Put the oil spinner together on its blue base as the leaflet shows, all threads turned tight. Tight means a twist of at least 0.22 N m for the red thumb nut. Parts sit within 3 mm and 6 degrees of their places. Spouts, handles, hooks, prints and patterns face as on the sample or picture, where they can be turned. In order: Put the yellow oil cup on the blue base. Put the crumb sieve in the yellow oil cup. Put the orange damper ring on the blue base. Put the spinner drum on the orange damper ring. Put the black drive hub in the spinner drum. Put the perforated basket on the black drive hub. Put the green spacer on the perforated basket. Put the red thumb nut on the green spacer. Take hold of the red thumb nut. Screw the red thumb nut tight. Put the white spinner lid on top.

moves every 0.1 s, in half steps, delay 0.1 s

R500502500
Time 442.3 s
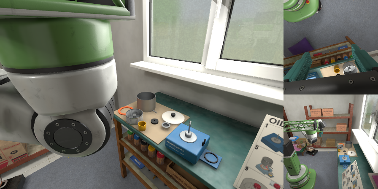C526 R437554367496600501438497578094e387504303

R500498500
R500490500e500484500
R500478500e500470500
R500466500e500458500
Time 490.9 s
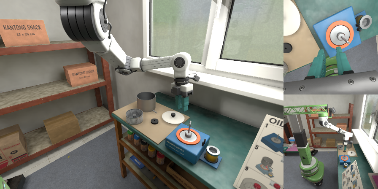C526 R550589396510599488554485417027e476545446

R461476584512482493500
R454488597514476491500
R450496603515474491500
R450498601516476493500
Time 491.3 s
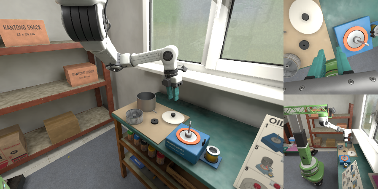C526 R542584415516599498565488425027e461541450

R446500599512476495500
R442498598508476500500
R440498596504476504500
R439500594504478504500
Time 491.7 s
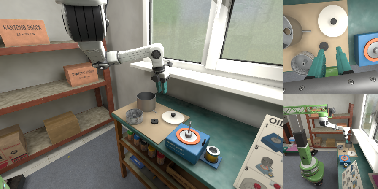C526 R530583436518598509577492437027e441537450

R439502594504478504500
R437502592502480504500e443484487
R437502592500482506500e451484489
R435504592498484508500
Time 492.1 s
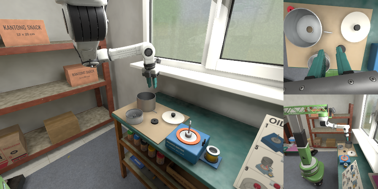C526 R516583456513598513586495449027e428534448

R435506590492484508500
R435508588486486509500
R437514586485490511500
R441520582485492511500
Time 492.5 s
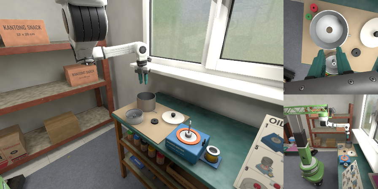C526 R502584475505600507591498459027e421530446

R450538567490496507500
R463554550494502504500
R482554527
R495540510
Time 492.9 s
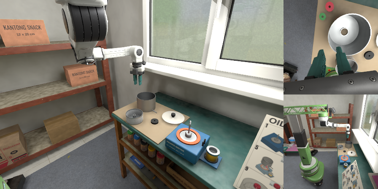C526 R493593488500600499592499460027e421529447

R500524500
R500510500
hold
hold
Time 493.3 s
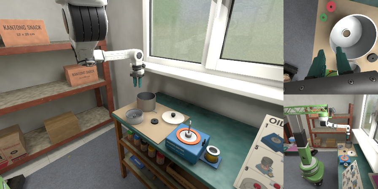C526 R492597489500600500592500460027e422532446

R498514498
R498532498
R498550498
R500562498
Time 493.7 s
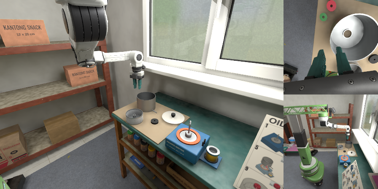C526 R492601488500600500592500460027e422533445

R498568498
R500568498
R500560498
R500550498
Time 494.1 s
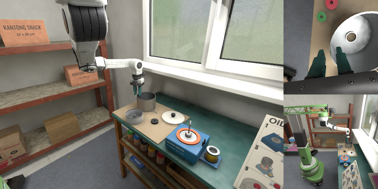C526 R492615488500600499592500460027e424539443

R500536500
R500524500
hold
hold
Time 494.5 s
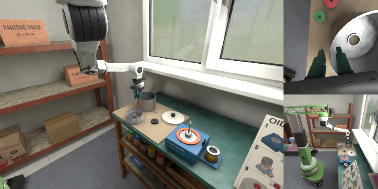C526 R492621488500600500592500460027e426543441

R500502500
R500502500502500500473
hold
hold
hold
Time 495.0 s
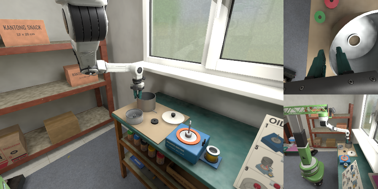C526 R492621488500600501592500460027e426543441

hold
hold
hold
hold
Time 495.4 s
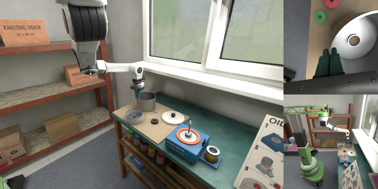C526 R492621488500600501592500460007e426543441

R500496500
R500484500e494482508
R500468500
R500452500
R502446498498500498500
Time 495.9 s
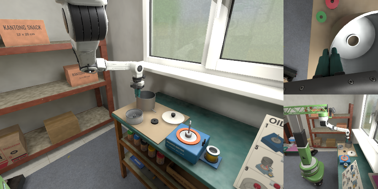C526 R492617488499600501592501460007e426540442

R500446500
R500462500
hold
R502496500
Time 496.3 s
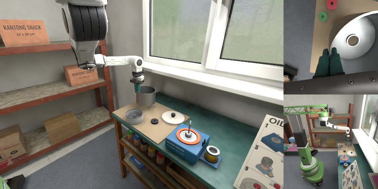C526 R492608488499600501592501460007e423536444

hold
hold
R502480496500498496500
R505462488500494496500
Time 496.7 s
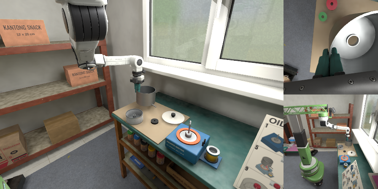C526 R492607488499600500592501460007e423536444

R518446467498490498500
R533442444498486498500
R544446423500486498500
R549454411500488498500
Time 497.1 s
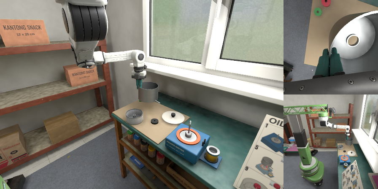C526 R497596479500600501595500468007e422534444

R554460405500490498500
R554462405498492498500
R554466405498494496500
R554466405e543496519
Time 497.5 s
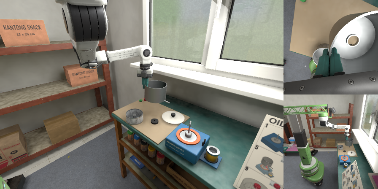C526 R508587460500600501597500475007e425535445

R554466403500498498500e550474533
R552466403500500498500e560470534
R554468403e570464536
R554470401498504496500e582472529
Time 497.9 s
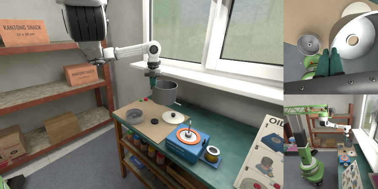C526 R520580439501600502597500476007e436532451

R556472402498506496500e594470524
R556472402498506496500e601468520
R554474401498506496500e607478510
R550474399498506496500e610474503
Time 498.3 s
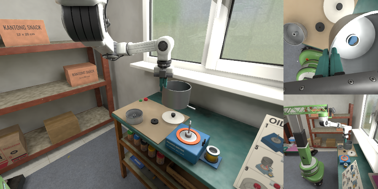C526 R532574418502600501596499473007e456526457

R544474397498508496500e614466497
R536480396e611478485
R524504406498500496500
R515526423498494496500
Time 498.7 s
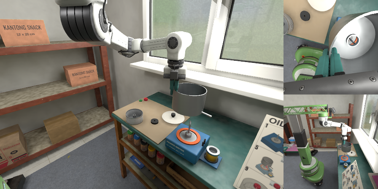C526 R540570396503600501595498469007e480521457

R507538453498494498500
R503536482
R502522498
hold
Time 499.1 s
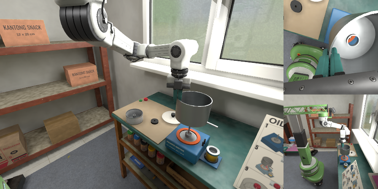C526 R542577388503600500596497472007e489527452

R500500500
hold
R500502500
R500514500500498498500
R500524498
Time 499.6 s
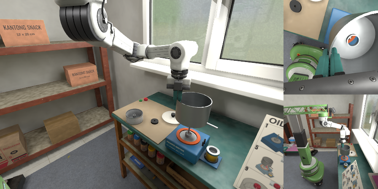C526 R542578388503600500596497472007e488528452

R500524498
R500518500
R500516500
R502518498
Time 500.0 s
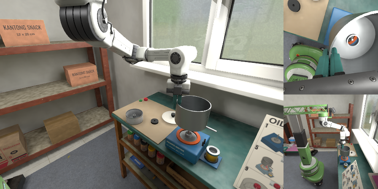C526 R542583388503600501596497473007e487530451

R502526498
R500534500
R500538500
R500538500
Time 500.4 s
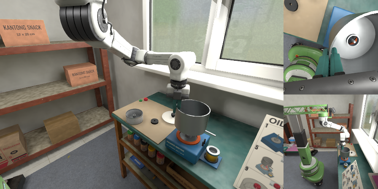C526 R542589388503600500596497473007e486533450

R500538500
R500538500
R500532500
R500524500
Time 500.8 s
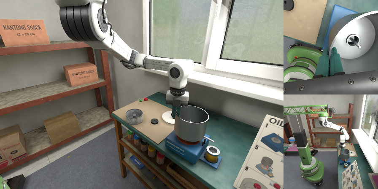C526 R542598388503600500596497473007e484536449

R500516500
R500512498
R500514500
R500516500
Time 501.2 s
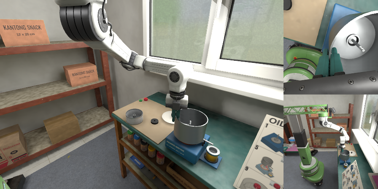C526 R542601388503600500596497473007e484538448

R500516500
R502514500
R502508500
hold
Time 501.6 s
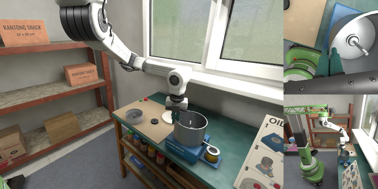C526 R542605388503600500596497472007e483540447

hold
R500504498500498500511
hold
R500502500500500498500
R500502500
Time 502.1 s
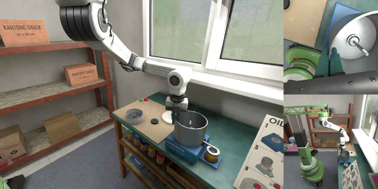C526 R542605388503600500596498473009e483540447

hold
hold
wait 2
R500486500
R500464500
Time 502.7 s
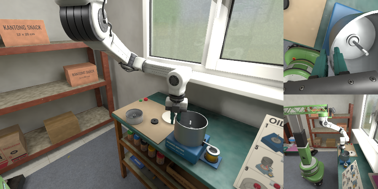C526 R542605388504600500596497473018e483540447

R500440500
R500426504
R502434530502500498500
R500454560504498498500
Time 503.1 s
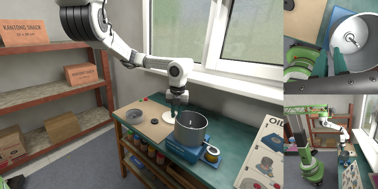C526 R542593388504600500596496473018e484535450

R485486583504492496500
R472516594502486496540
R460534595502484498540e399490518
R451542589502484500540e404490510
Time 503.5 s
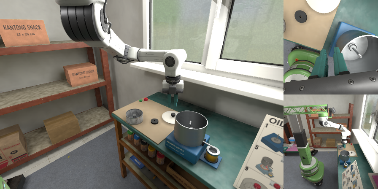C526 R539589404507600503597494478018e471530455

R449550581500486502540
R449558579500488504540
R450564573496492506533
R454568565494496508500
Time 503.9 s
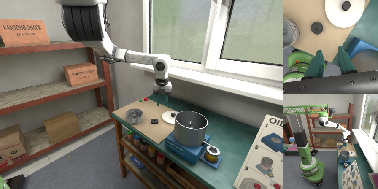C526 R529599422505600504599495488040e452529455

R465574548496502506500
R480574529498508504500
R491562513498506502500
R498542504
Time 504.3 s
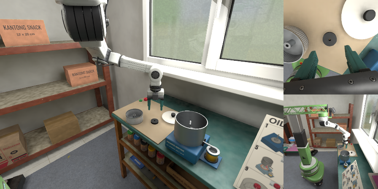C526 R521614433500600501599500488064e444532453

R500522500
R500508500
hold
hold
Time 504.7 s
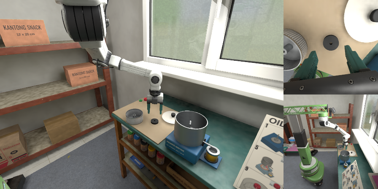C526 R521619433500600500599500487064e444535452

hold
R500516500
R500532500
R500550498
R500560498
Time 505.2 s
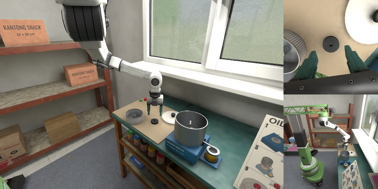C526 R521624434500600500599500487064e444536451

R500558500
R502548500
R500536500
R500524500
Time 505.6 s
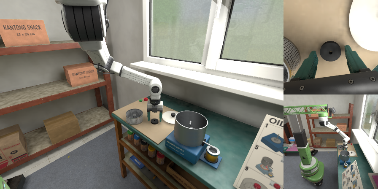C526 R521635433500600500599500487064e446542448

R500512500
hold
R500502500
R500502500500500500494
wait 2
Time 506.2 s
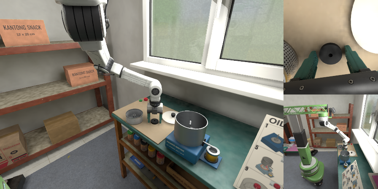C526 R521637433500600500599500487064e447544447

hold
R500502500500500500494
hold
R500502500500500500494
